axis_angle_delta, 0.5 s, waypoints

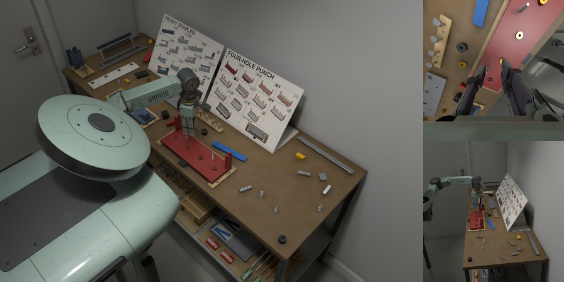R 627 262 119, 0 0 -100, -87 -49 0, 32. Base. Camera -78 -570 1201, 48 49 -73, 71 -70 0

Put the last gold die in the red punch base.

position: 2.7 0.7 2.2; rotation: 0.01 0.00 1.00 30.5
base: 0.0 0.1 0.0
